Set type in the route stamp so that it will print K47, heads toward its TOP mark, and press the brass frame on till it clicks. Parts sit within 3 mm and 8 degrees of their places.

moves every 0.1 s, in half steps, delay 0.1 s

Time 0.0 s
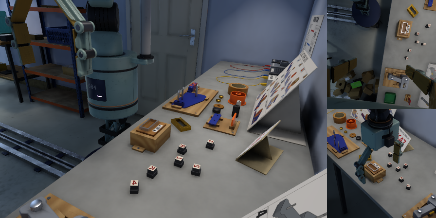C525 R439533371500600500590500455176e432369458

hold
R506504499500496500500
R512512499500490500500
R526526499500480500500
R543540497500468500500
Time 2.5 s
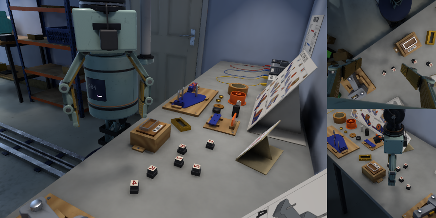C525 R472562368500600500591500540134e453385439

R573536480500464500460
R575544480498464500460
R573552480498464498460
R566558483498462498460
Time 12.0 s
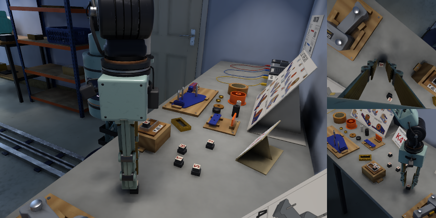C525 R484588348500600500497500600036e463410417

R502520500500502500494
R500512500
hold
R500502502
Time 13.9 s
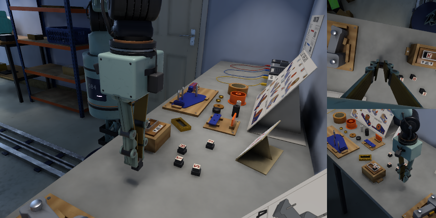C525 R486577360498600499553502585017e464398428

R514466590503572506500
R514474592503572506500
R514476592504574504500
R514480592504572504500
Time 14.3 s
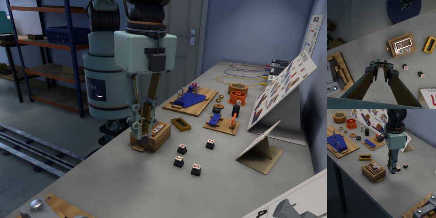C525 R489571379495600500588504547017e468389440

R515484594504572504500
R516490592501572506500
R514494588501572506500
R511500578501572506500
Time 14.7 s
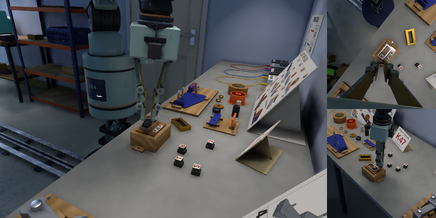C525 R492569398493600502600508496017e471382450

R507508559499570506500
R506512537500558504500
R502514516502536502500
R502510504502518500500
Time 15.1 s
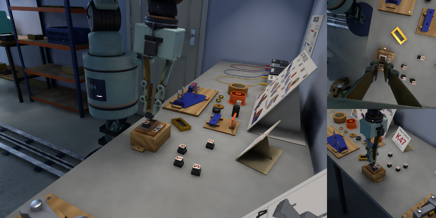C525 R493570406491599504590510457017e474382452

hold
hold
hold
R500510500
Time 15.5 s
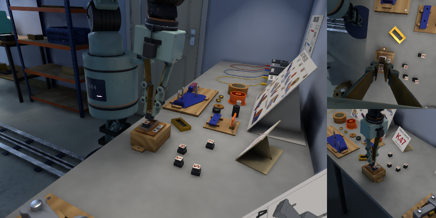C525 R493571406491599505589510455017e475382451

R500518500
R500522500
R500516502
R500510500
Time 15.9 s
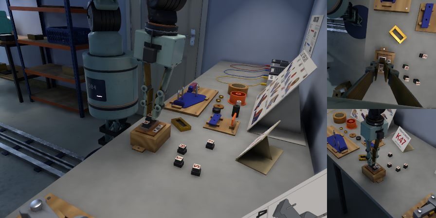C525 R493575406491599505589510455017e476385449

R500506498
R502502498
R502502498
R500506500497500494500
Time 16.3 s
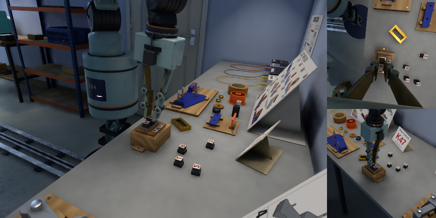C525 R494575406491599505589510455017e476385448

R496510500493500487500
R494510499494500485500
R494508497495500487500
hold
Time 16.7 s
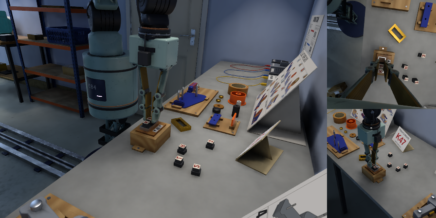C525 R493578406499600500589501455017e472384447

R498502500
hold
hold
R500502500500500500514
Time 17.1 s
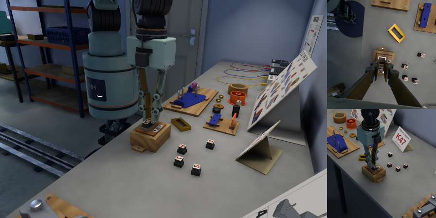C525 R492578406500600500589500455017e472384447

hold
hold
hold
hold
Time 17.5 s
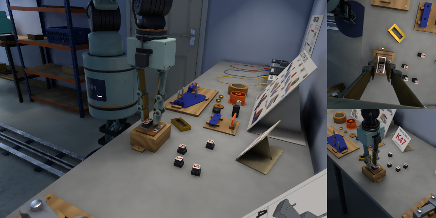C525 R492578406500600500589500455031e472384447

hold
R500486498500500500505
R503474494
R515474478
R529488457500502500500
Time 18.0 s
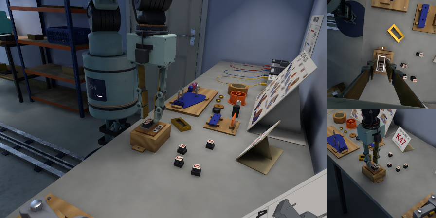C525 R493574404500600500589499455036e471382449

R542502432
R550508417
R555516410
R557524410498502500500
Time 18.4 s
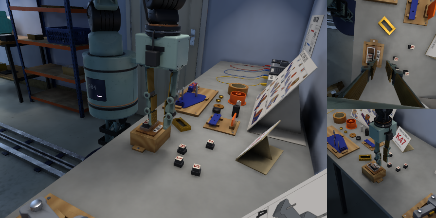C525 R503575389500600501589501454036e475390442

R554532416
R549538423
R535542444
R522540466
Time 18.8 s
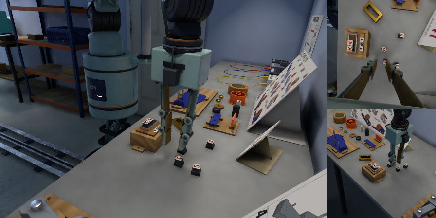C525 R512582373499600502588502453036e482401432

R510530485
R504518496
hold
hold
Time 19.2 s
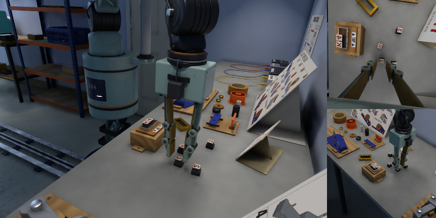C525 R514587371500600501588501453036e483404430

hold
R500508500
R500518500
R500524500
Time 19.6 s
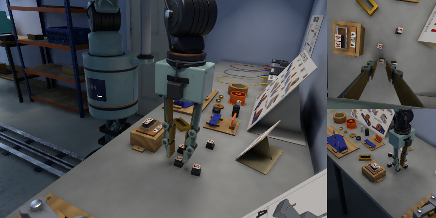C525 R514588371500600500588500453036e483405429

R500520500500502500494
R500512498
R500506498
hold
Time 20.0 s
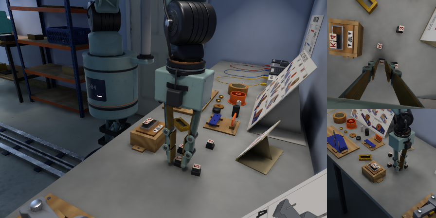C525 R514591371500600500588500452030e484407428

R500502500500500500470
hold
R500500500
hold
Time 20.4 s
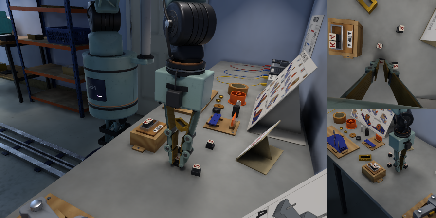C525 R514591371500600500588500452017e484407428

hold
hold
R500494500500486500500
R500488500500470500500
R500478502500450500500
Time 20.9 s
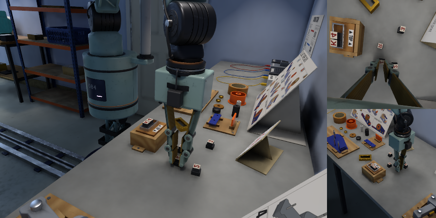C525 R514591371500600500591500458017e484407428

R497470506502436502500
R494462513504428502500
R489460523504426502500
R484462532504424502500
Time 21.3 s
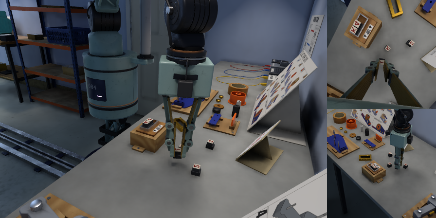C525 R513583374499600501600501510017e482401433

R481464540504424502500
R479468542504424502500
R479472546506424503500
R478476548506424503500
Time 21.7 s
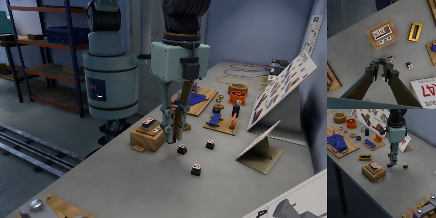C525 R508576383498600501579502561017e480394440

R478478548506424503500
R476480550506424503500
R476482552508424503500
R476484552508424503500
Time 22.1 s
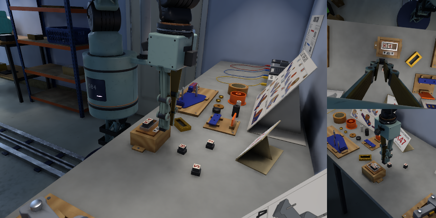C525 R504572393496600501536500593017e477387446

R476486550508424503500
R476488550508426501500
R478492548508424501500
R481494544508424501500
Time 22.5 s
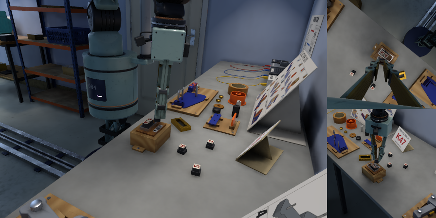C525 R499570403494600502482497598017e475382452

R484498538510424501500
R487500529510426501500
R489502523510426501500
R492506515508428501500
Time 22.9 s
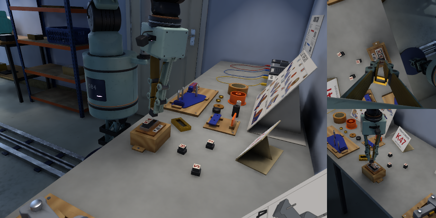C525 R496570410492600504434492575017e475381454

R495508507506434501500
R498508502506454499500
R500506500504474500500
R500502500502490500500
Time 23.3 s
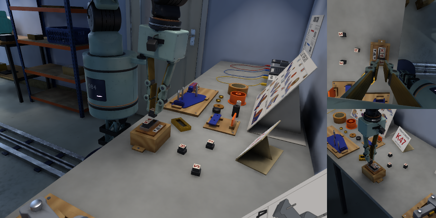C525 R496571411491599505412489547017e476382453

hold
hold
hold
R500510498
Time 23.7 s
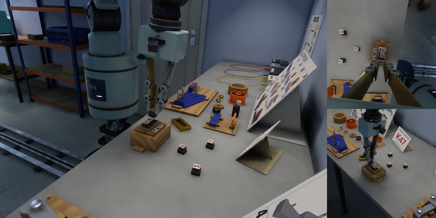C525 R496571411490599505412489546017e477382453

R500518498
R500520500498498500500
R500514502
R498508500
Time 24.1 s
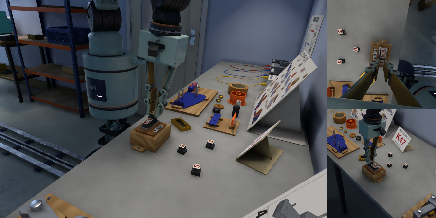C525 R496574411490599504411490545017e478384451

R498504496
R498502496
R500504498
hold
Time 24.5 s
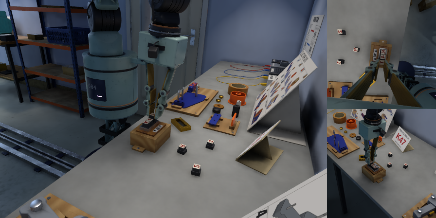C525 R495575410491599504411490545017e478385450

R502502500500500498500
R502504500497500492500
R500508502495500487500
R498510502494500485500
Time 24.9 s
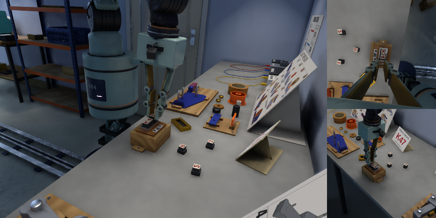C525 R495576410495600502411494545017e476384450

R498510500495500489500
R500508500497500494500
hold
hold
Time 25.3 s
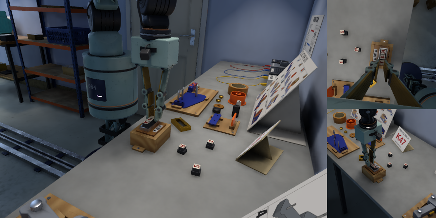C525 R495578411500600499411500545017e474384449

R502502498502500500514
hold
hold
hold
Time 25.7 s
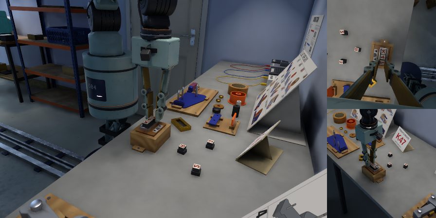C525 R495578410500600501411499545031e475384449

hold
hold
R500486500498500500531
R500476502
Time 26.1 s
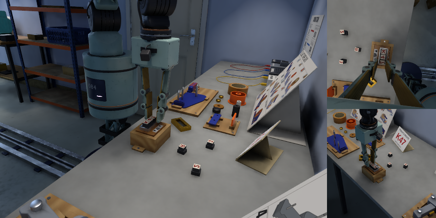C525 R495577410500600500411500545040e474383450

R507476511500492500500
R516490518500482500500
R529502525500470500500
R540510535500464500500
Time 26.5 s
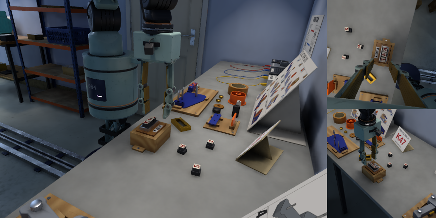C525 R497574413500600499408500538062e474381453

R554518538502460500500
R561524543502460500500
R561524543500460498500
R556526543500460498500
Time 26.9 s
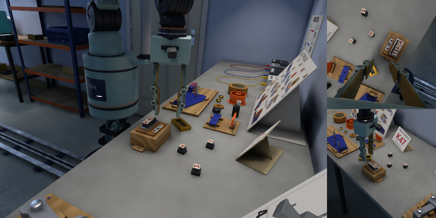C525 R510579422499600499400499507062e486384456

R548524540502460498500
R544524537502460498500
R533522528502460498500
R520522520500460498500
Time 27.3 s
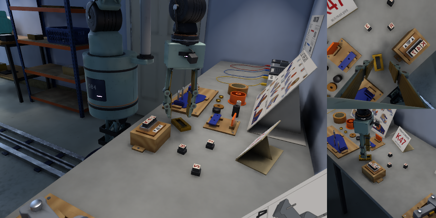C525 R519584429499600499402499478062e495387458

R511518509500464498500
R505512507502470498500
R502504502502482498500
R500502500
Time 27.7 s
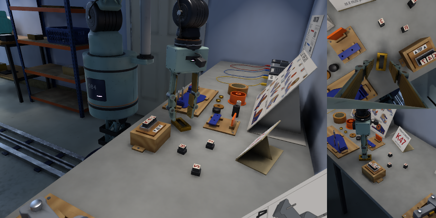C525 R520586431499600500409499458062e498389458

hold
hold
R500516500
R500530500
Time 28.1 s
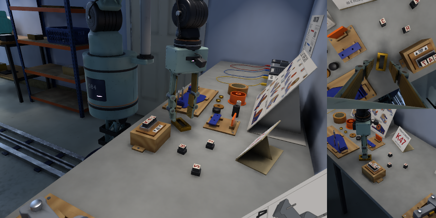C525 R520587431500600500410500457062e498390457

R500536500
R500530500500500500494
R500518500
R500512500
